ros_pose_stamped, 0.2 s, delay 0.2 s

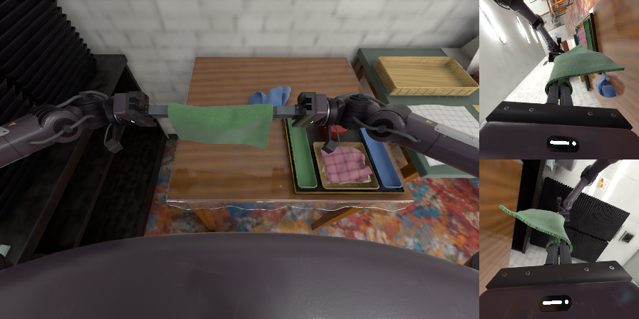R 450 -68 910, 0 100 0, -43 0 90, 3. L 451 152 910, -1 -100 0, 43 0 -90, 3. Base. Head 0 60. Camera 121 0 1253, 50 0 -87, 0 -100 0
right_pose: {position: {x: 0.4501, y: -0.0680, z: 0.9102}, orientation: {x: -0.155, y: 0.690, z: 0.690, w: 0.157}}
right_gripper: {position: 0.0030}
left_pose: {position: {x: 0.4512, y: 0.1518, z: 0.9100}, orientation: {x: 0.157, y: 0.690, z: -0.691, w: 0.152}}
left_gripper: {position: 0.0030}
base: {forward: 0.0000, left: 0.0000, turn_left: 0.000}
head: {pan: 0.000, tilt: 1.046}

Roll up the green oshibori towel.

right_pose: {position: {x: 0.4488, y: -0.0681, z: 0.8984}, orientation: {x: -0.049, y: 0.706, z: 0.705, w: 0.051}}
right_gripper: {position: 0.0039}
left_pose: {position: {x: 0.4497, y: 0.1526, z: 0.8977}, orientation: {x: 0.050, y: 0.704, z: -0.707, w: 0.045}}
left_gripper: {position: 0.0039}
base: {forward: 0.0000, left: -0.0001, turn_left: 0.000}
